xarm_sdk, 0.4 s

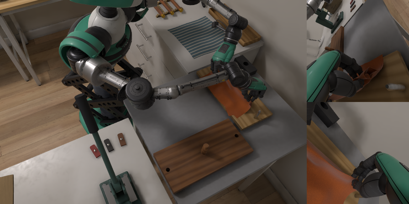R 738 -53 954, 24 -12 -96, 60 80 6, 0, tips 16 43 123, 24 54 125, 6 53 124, -10 43 56, -22 41 51. L 586 37 953, 24 -14 -96, 39 92 -4, 0, tips 16 -41 123, 24 -56 125, 5 -53 124, -10 -43 56, -22 -42 51. Base. Camera 608 -748 1784, -22 52 -82, 92 40 0
right.set_servo_cartesian([738.5, -52.6, 954.1, 176.7, 15.5, 142.0])
right.set_gripper_position(0)
right.move_thumb(16.1, 42.9, 122.7)
right.move_index(23.5, 54.5, 125.1)
right.move_middle(6.1, 53.4, 124.2)
right.move_ring(-9.8, 42.7, 55.9)
right.move_little(-21.8, 41.5, 51.2)
left.set_servo_cartesian([586.2, 37.3, 952.8, -177.7, 16.2, 157.6])
left.set_gripper_position(0)
left.move_thumb(15.8, -40.9, 122.8)
left.move_index(23.6, -55.7, 124.5)
left.move_middle(5.1, -52.9, 124.1)
left.move_ring(-10.3, -42.6, 56.2)
left.move_little(-22.2, -41.7, 51.2)
base.move(0.0, 0.0, 0.0)

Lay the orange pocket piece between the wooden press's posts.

right.set_servo_cartesian([764.6, -16.8, 931.6, 176.5, 15.7, 141.9])
right.move_thumb(17.1, 57.6, 116.7)
right.move_index(21.7, 46.1, 121.8)
right.move_middle(5.6, 46.7, 120.9)
right.move_ring(-9.9, 42.5, 55.9)
right.move_little(-21.4, 41.5, 51.9)
left.set_servo_cartesian([612.3, 73.2, 930.3, -177.8, 16.3, 157.6])
left.move_thumb(17.6, -55.1, 117.0)
left.move_index(22.0, -48.1, 121.6)
left.move_middle(5.1, -45.3, 120.2)
left.move_ring(-10.4, -42.8, 56.0)
left.move_little(-21.6, -41.8, 51.8)
base.move(0.0, 0.1, 0.0)
